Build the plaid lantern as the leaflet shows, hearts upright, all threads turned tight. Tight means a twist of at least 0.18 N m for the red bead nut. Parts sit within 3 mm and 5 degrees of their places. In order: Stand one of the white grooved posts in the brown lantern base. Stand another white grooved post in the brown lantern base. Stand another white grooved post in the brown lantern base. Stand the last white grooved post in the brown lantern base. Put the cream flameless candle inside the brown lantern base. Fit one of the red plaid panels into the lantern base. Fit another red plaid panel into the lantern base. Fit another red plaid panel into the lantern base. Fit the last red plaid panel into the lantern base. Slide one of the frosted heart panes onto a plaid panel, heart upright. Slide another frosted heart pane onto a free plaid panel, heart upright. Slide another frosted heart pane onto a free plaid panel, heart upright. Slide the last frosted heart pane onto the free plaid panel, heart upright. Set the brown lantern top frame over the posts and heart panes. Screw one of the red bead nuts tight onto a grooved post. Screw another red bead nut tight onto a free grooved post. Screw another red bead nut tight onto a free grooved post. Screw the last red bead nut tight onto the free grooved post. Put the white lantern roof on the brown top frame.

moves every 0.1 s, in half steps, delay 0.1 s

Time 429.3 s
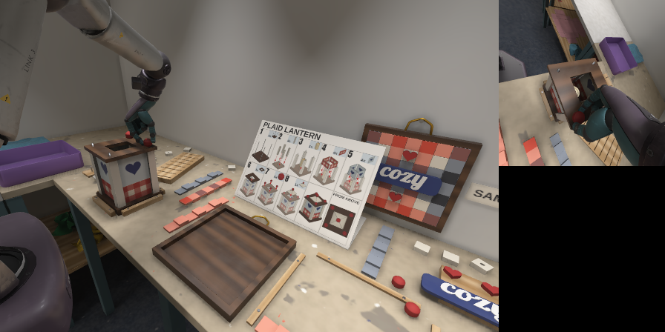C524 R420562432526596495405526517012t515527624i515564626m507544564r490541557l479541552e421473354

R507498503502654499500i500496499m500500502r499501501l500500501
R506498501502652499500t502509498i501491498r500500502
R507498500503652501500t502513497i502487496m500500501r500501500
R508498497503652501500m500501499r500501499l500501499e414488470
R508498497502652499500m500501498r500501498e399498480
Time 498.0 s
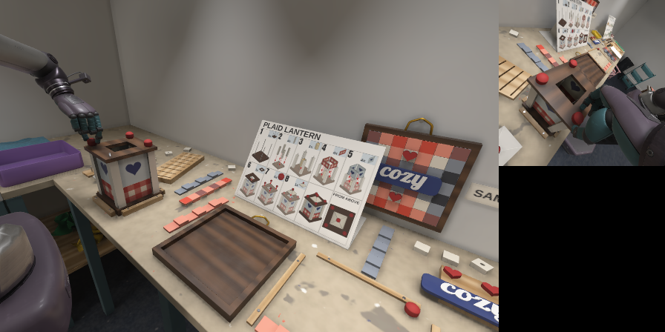C524 R379559427500600500593500464022t515521624i515572625m507544574r490540565l479539560e365486350

R501474494502400506500
R502488496500376507500
R501496497499364506500
R500498500499358506500
R499500498497356507500
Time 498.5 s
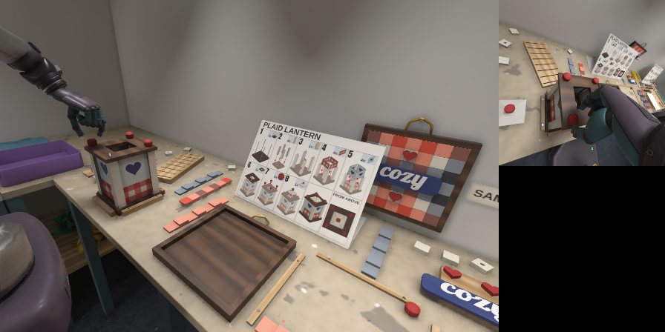C524 R379555427496600498593505536022t515521624i515572625m507544574r490540566l479539560e373472336

R499500498496360505500
R499498498496366505500
R500498500497374502500
R500496500497380502500
R500496500497386502500
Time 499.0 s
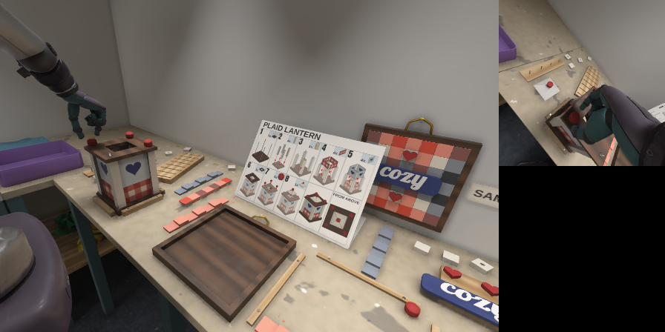C524 R379556427498599489525511596022t515521624i515572625m507544574r490540566l479539560e392461327

R500496500497388502500
R500496500496388501500
R498496501496384501500
R497498499494376499500e567524559
R497498499494368499500
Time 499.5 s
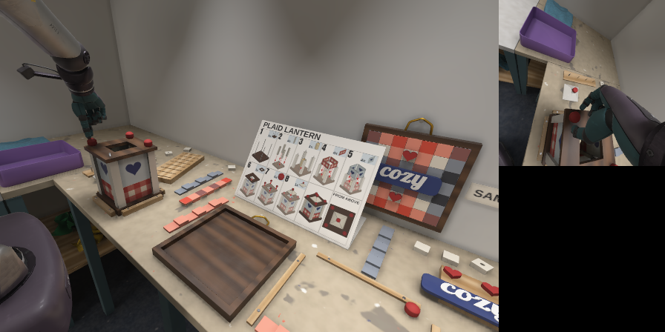C524 R379556426510599488442516580022t515521624i515572625m507544574r490540566l479539560e411462335

R498498497496362498500
R498496497496358498500
R498496494497358495500
R500498493497356495500
R502498492498358494500
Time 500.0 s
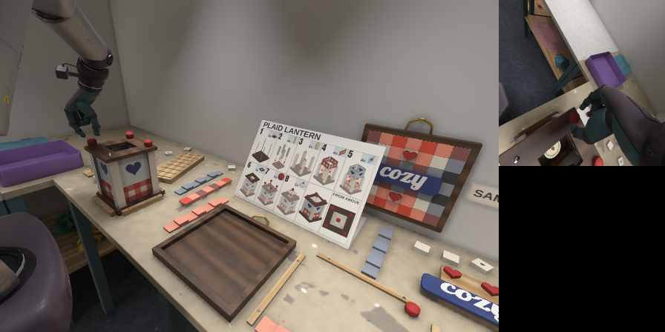C524 R378555427520598500402520507022t515521624i515572625m507544574r490540566l479539560e419468347

R503500493500358493500e494554571
R503498493503358493500
R503502493503364493500
R505512492502384496500
R503522493501412497500
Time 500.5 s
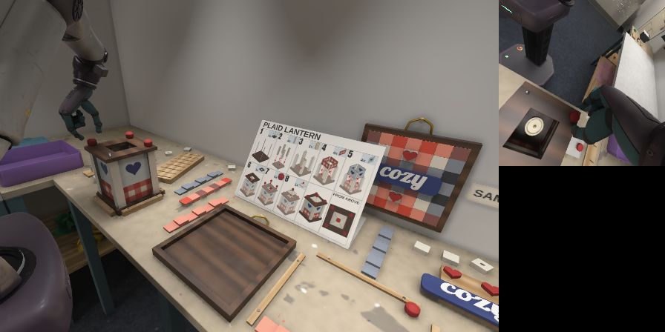C524 R379555427515597520441525424022t515521624i515572625m507544574r490540566l479539560e419478360

R502528496501448497500
R499528496
R501522497
R502514496
hold
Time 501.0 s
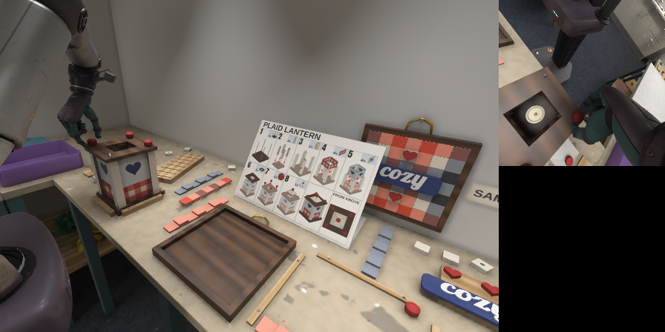C524 R379561426509597524467526409022t515521624i515572625m507544574r490540566l479539560e418481364

R501502497
hold
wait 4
R499498496t500505500i500496500
hold
Rt500505500i500496500
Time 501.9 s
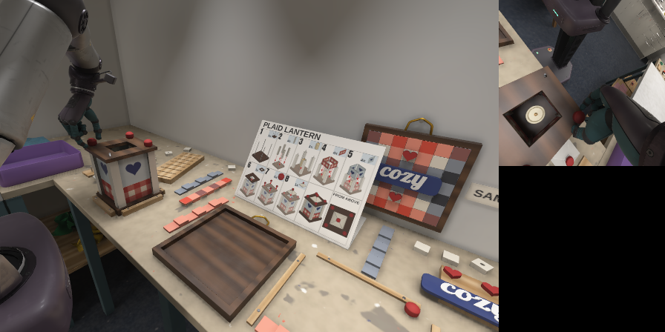C524 R379561426509597524467526409020t515522624i515572625m507544574r490540566l479539560e418482364

Rt500504500i500495500
Rt500504500
R499498496500502500500t500503499i500497499
R499500496500522500500t501517495i502485495m500500498r500501498l500501498
R498500497500548500500t503530488i505473488m500500497r500500497l501500497
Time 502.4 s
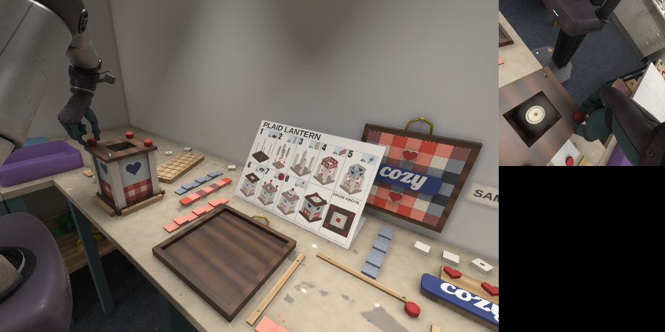C524 R379561426509597524467526409013t515527625i515566625m507544574r490540566l479539560e418482364

R497498499500584500500t505539481i507465482m500500497r500500497l501500497
R496498501500614500500t506541479i504464481m500500497r500500497l501501497
R496498501501634502500t509541479i501465481m500500497r500500497l501500498
R493498504503642501500t511541479m500500497r500500497l500500498
R496500505503644501500t511537482i505468484m500500497r500500497l500500498e486450442
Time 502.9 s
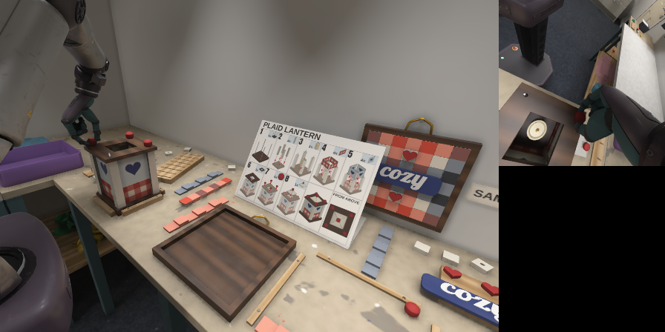C524 R379561426521597515423526442008t511530624i517563624m507544569r490540561l479540555e419478360

R499500506501646502500t509532486i504472488m500500497l500500498
R501500504501646502500t507528489i503477491m500500497r500501498l500501498
R503500505501646502500t504524491i504481493m500500497l500501498
R504500502502644499500t502520493i503484495m500501498r499501498
R506500501502644499500t501517494i502486495r499501499l500501499
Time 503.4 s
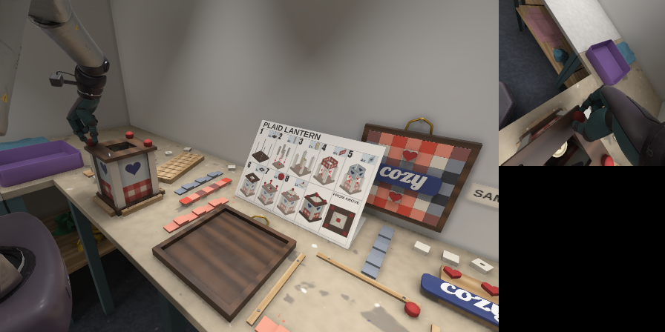C524 R378561427524597490410526535009t517530624i515564624m507544564r491541558l479540552e415468348

R507500500502644499500t501519494i501484495m500501499
R509498499502646499500t502523492i503480493r500502499
R509498499502646499500t503528489i505474490
R509498496502646499500t503529488i505473489e407502470
R507500496502646499500t504532486i503469486
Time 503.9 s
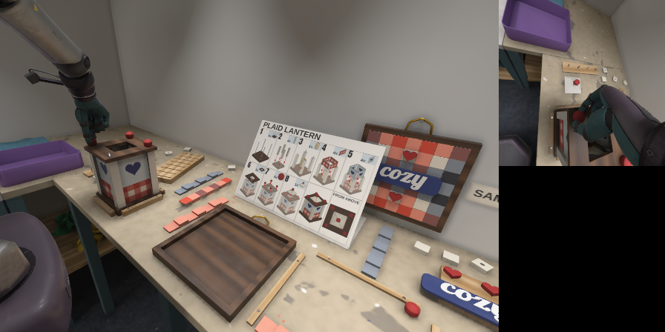C524 R379561427504596474482526595010t516530624i518564625m507545563r490543556l478541551e402463338

R506500494501646497500t507537482i502464481
R510500493499646498500t506537483i506466484
R509500492499646498500t505533486i506470487
R506500491499646498500t503530488i505473489
R502502489498646497500t501524491i504478492
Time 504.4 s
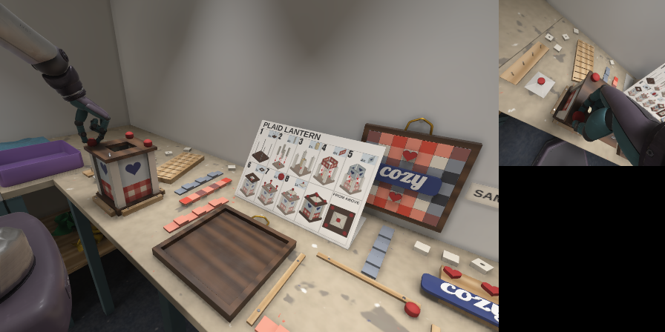C524 R379561427479596483571527565009t518530624i515563625m507545563r490543556l478541551e385466336

R502502489498646497500t500519493i503483494
R500502488496646498500t500515496i502486496
R500502488497644499500t500512497i501488497
R498502489497644499500i501489497e464556555
R495502489497644499500e476554554
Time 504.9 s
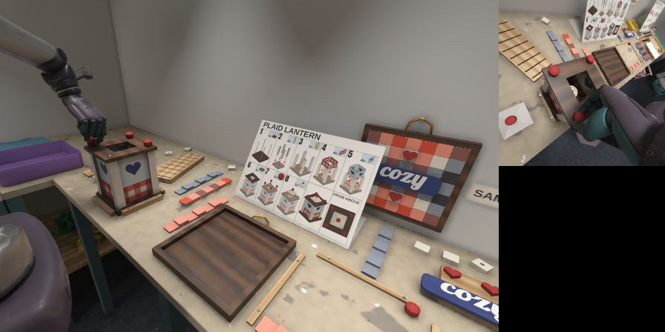C524 R379561427474596508593527474010t517530624i515564625m507545562r490543556l478541551e374475343

R493502490496642501500t501511497i502490497e486550552
R495502492497624502500
R496500493497598502500t501512497
R497500495498560501500t501515496i501487496
R497502495498530501500t502518495i502484495
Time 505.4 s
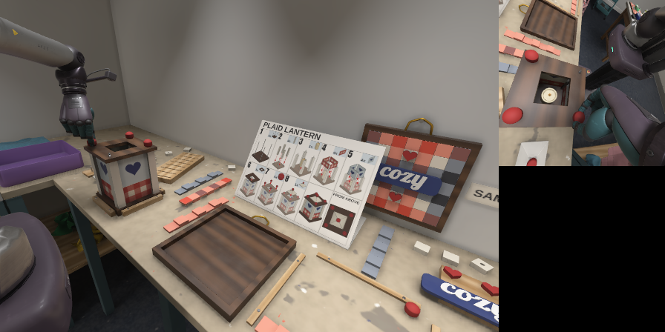C524 R379561426491596525536527411010t516529624i516564625m507545562r490543556l478541551e371483351

Rt502518494
hold
R498502497498500501500t501516495i502486495
hold
hold
